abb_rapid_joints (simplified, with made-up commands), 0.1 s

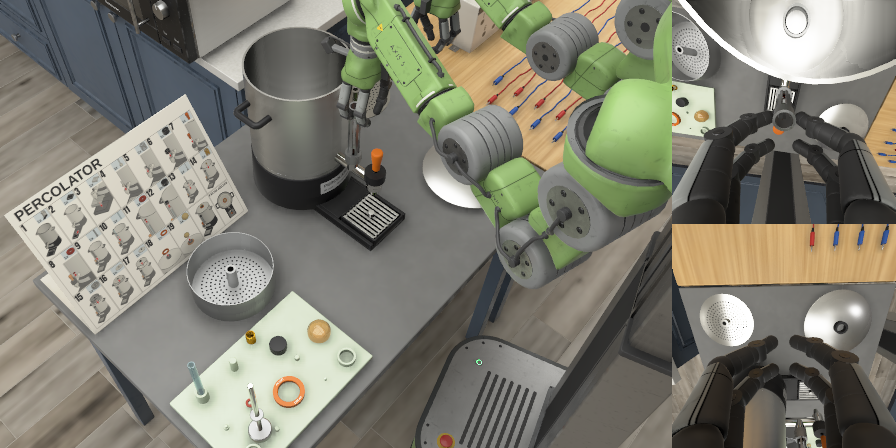R joints 23 -9 89 30 123 144 -65, 494 -370 270, 0 0 -100, -97 26 0, 12, tips 19 -14 146, 18 14 147, -18 14 147, -18 -14 146. L joints -31 15 83 12 56 -142 170, 514 -65 319, 0 0 -100, -11 -99 0, 23, tips 18 19 147, 18 -19 147, -18 -18 147, -18 19 147. Torso joints 818. Base. Camera 137 813 1256, 26 -53 -81, -89 -45 1
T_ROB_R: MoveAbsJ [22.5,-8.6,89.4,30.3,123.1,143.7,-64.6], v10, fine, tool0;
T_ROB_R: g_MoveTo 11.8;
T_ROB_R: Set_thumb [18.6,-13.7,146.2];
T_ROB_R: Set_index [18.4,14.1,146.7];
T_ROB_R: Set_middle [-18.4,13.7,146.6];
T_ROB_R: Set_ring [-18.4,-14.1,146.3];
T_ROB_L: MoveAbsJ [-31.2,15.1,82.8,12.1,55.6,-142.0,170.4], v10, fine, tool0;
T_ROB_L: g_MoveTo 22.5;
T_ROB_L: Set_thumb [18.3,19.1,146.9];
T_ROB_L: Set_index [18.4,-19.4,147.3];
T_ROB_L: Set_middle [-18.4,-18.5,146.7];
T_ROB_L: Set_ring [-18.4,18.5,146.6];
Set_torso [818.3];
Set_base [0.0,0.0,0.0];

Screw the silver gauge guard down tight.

T_ROB_R: Set_middle [-18.4,13.5,146.6];
T_ROB_L: MoveAbsJ [-31.0,15.3,82.6,12.2,55.7,-142.3,169.4], v10, fine, tool0;
T_ROB_L: g_MoveTo 6.4;
T_ROB_L: Set_thumb [18.3,12.7,144.4];
T_ROB_L: Set_index [18.4,-9.0,143.3];
T_ROB_L: Set_middle [-18.4,-10.0,143.6];
T_ROB_L: Set_ring [-18.4,10.1,143.6];
Set_base [0.1,0.0,0.0];
